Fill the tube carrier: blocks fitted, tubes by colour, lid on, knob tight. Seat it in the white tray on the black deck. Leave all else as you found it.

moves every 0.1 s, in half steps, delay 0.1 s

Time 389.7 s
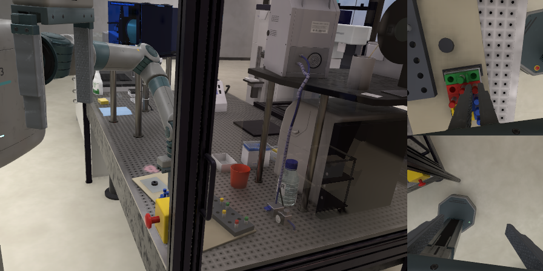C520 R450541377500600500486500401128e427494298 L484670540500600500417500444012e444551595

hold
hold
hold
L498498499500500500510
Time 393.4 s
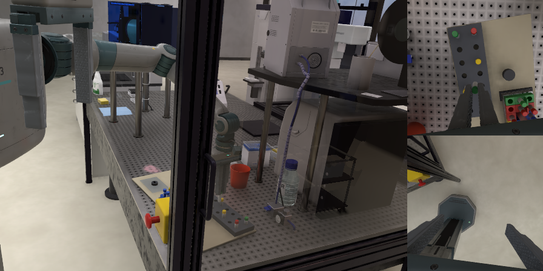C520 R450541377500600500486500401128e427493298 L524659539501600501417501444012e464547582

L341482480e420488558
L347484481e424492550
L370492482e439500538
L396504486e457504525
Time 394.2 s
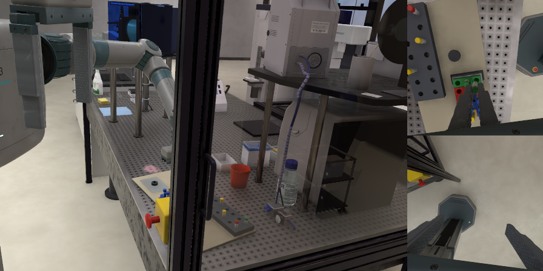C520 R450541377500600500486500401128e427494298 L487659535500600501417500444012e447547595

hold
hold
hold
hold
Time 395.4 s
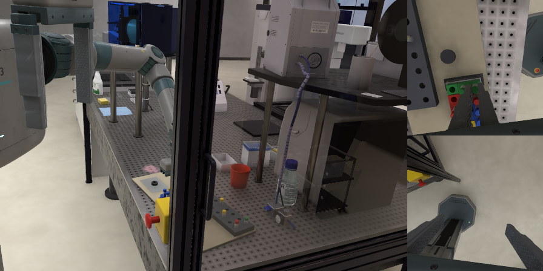C520 R450541377500600500486500401128e427493298 L487670535500600500417500444012e450551592

hold
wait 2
L498498499500500500510
L498494499500500500504
L498482499
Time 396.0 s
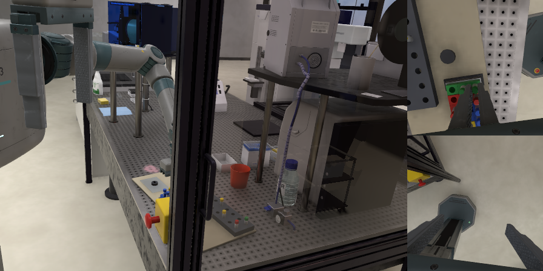C520 R450541377500600500486500401128e427494298 L487670535500600500417500444022e450551592

L500470500
L517464505
L540468512
L573480522
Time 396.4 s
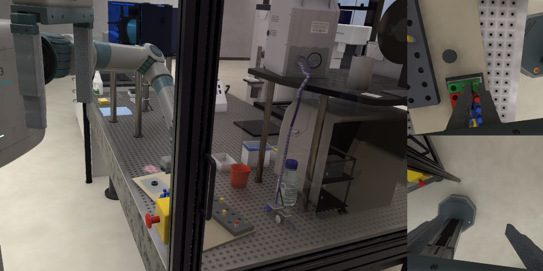C520 R450541377500600500486500401128e427493298 L488667535500600500417500444016e449550593

L600494530500500500509e546492472
L623504537
L634506540
L638508541
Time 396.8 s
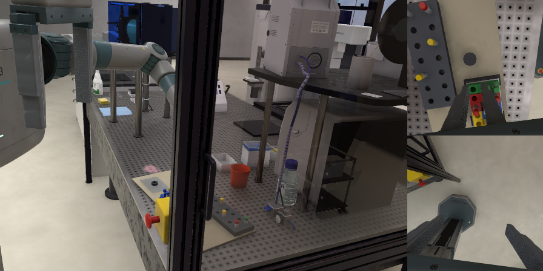C520 R450541377500600500486500401128e427494298 L501666540499600500417499444025e454549590

L630508541
L611508535
L586512528
L556522517
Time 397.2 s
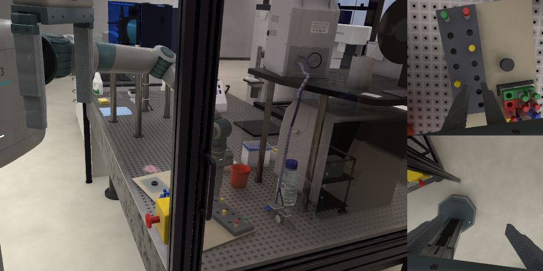C520 R450541377500600500486500401128e427493298 L522667546499600499417499444025e463551583

L527530508
L510526503
hold
hold
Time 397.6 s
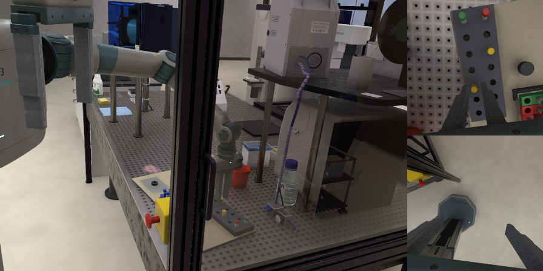C520 R450541377500600500486500401128e427493298 L529671548499600499417499444025e467554579

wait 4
L499498498
hold
L499496498
Le508496494
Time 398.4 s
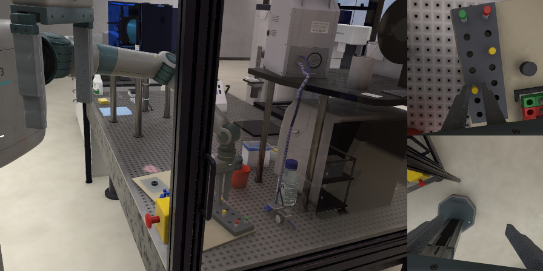C520 R450541377500600500486500401128e427493298 L529672548500600500417500444025e467554579

hold
hold
hold
hold
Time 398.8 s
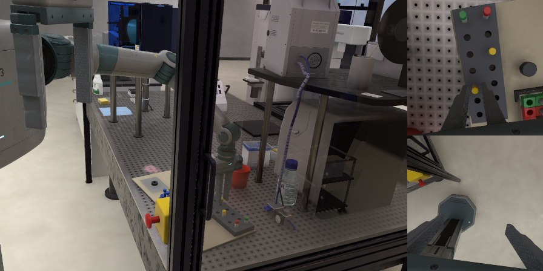C520 R450541377500600500486500401128e427494298 L529672548500600500417500444025e467554579

L496498499500498500475
hold
hold
L498498499
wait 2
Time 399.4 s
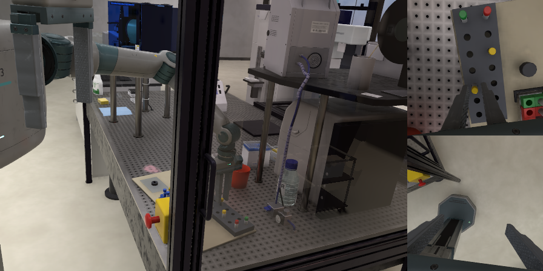C520 R450541377500600500486500401128e427494298 L529672548500600500417500444021e467554579

hold
hold
L498474499
L498434499
L487414502
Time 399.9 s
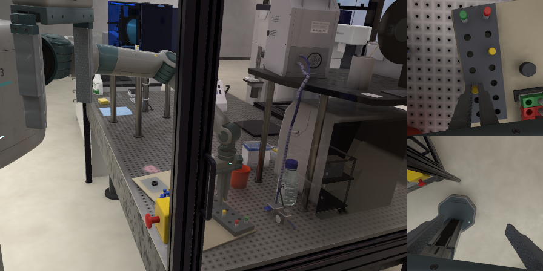C520 R450541377500600500486500401128e427494298 L529671548500600500417500444012e467554579

L466422509
L432450517e452468542
L402472529502500501500
L376484538
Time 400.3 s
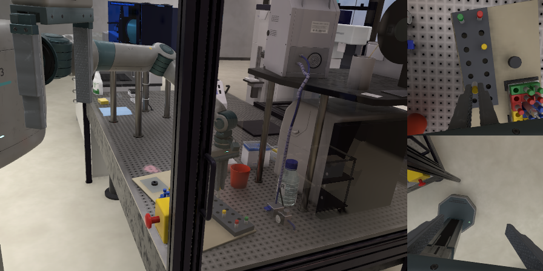C520 R450541377500600500486500401128e427494298 L524660550500600500417500444012e462548584

L357490545
L348492547
L349492545
L363496538
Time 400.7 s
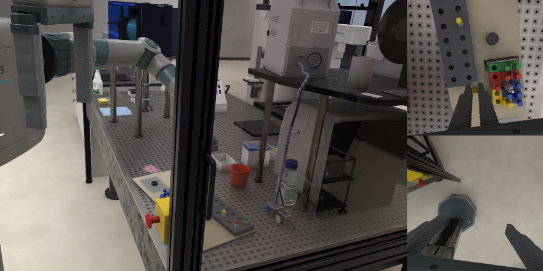C520 R450541378500600500486500401128e427493298 L502659557501600501417501444012e445545595

L388502531
L420510522
L453520511
L478522504
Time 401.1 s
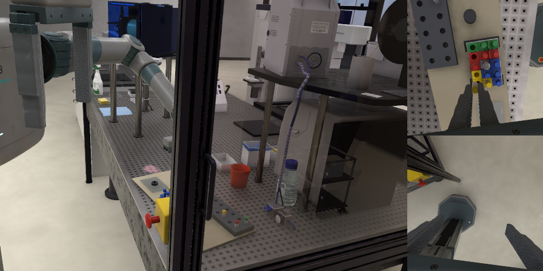C520 R450540378500600500486500401128e427493298 L486660562500600500417500444012e429544602

hold
L494508500
hold
L496498499
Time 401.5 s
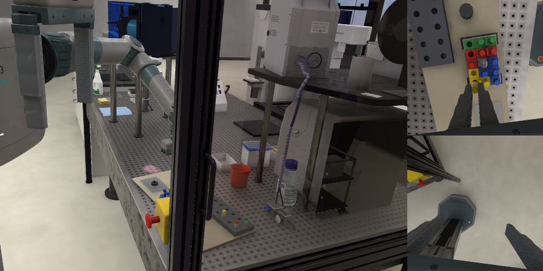C520 R450541377500600500486500401128e427493298 L484662562500600500417500444012e428545603

hold
hold
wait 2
L501498498
hold
